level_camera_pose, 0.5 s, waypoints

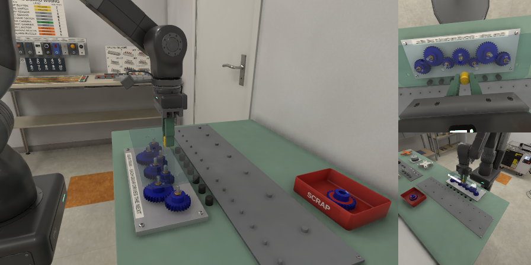R -71 232 558, 1 100 0, -33 0 94, 21. Base. Camera 323, 1 35 93, 100 -3 0
R482558389501600500467500594021 B500500500

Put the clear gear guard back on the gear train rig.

R483559389500600499467501594000
